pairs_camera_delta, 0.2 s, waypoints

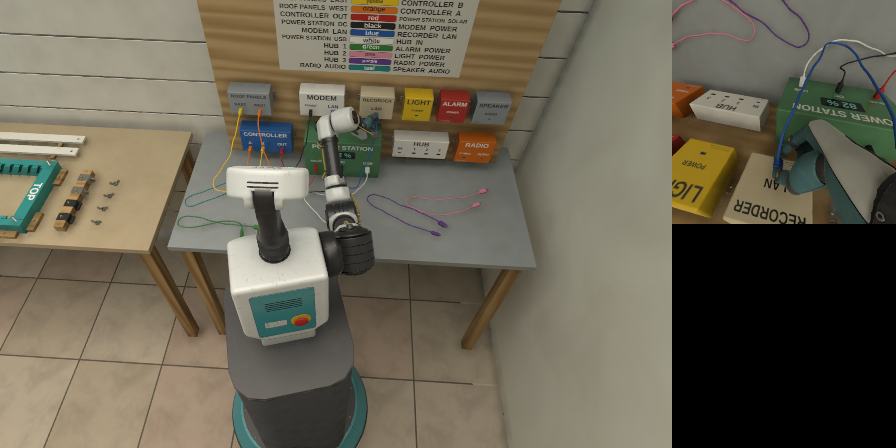R 138 -373 1625, 56 -61 56, -12 61 78, 1, tips 15 34 125, 22 55 126, 7 45 63, -10 43 56, -22 42 51. Base. Camera 2168, 1 -60 -80

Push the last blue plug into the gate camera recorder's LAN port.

position x=+1 y=-1 z=+2 rotation rx=-0.1 ry=+0.0 rz=-0.1 grip=-1 thumb thumb_x=+0 thumb_y=+19 thumb_z=-6 index index_x=-3 index_y=-19 index_z=-8 middle middle_x=+0 middle_y=+0 middle_z=+0 ring ring_x=+0 ring_y=+0 ring_z=+0 little little_x=+0 little_y=+0 little_z=+0 | base forward=+0 left=+0 turn_left=+0.0
